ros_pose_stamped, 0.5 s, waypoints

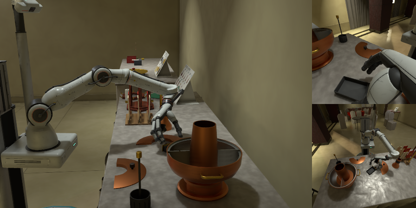R 715 79 79, 39 -47 -79, -78 -63 0, 100, tips 22 5 177, 34 127 178, 9 127 178, -14 57 94, -30 55 85. Base. Camera 724 -1454 688, -5 96 -27, 100 5 -1
pose: {position: {x: 0.7148, y: 0.0790, z: 0.0790}, orientation: {x: 0.854, y: -0.407, z: 0.292, w: 0.139}}
gripper: {position: 0.1005}
thumb: {thumb_x: 0.0215, thumb_y: 0.0053, thumb_z: 0.1769}
index: {index_x: 0.0336, index_y: 0.1267, index_z: 0.1782}
middle: {middle_x: 0.0085, middle_y: 0.1275, middle_z: 0.1780}
ring: {ring_x: -0.0139, ring_y: 0.0568, ring_z: 0.0935}
little: {little_x: -0.0300, little_y: 0.0553, little_z: 0.0847}
base: {forward: 0.0000, left: 0.0000, turn_left: 0.000}

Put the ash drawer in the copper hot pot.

pose: {position: {x: 0.7149, y: 0.0787, z: 0.0667}, orientation: {x: 0.847, y: -0.418, z: 0.295, w: 0.144}}
gripper: {position: 0.0998}
thumb: {thumb_x: 0.0216, thumb_y: 0.0054, thumb_z: 0.1769}
index: {index_x: 0.0334, index_y: 0.1262, index_z: 0.1784}
ring: {ring_x: -0.0139, ring_y: 0.0568, ring_z: 0.0934}
little: {little_x: -0.0305, little_y: 0.0556, little_z: 0.0846}
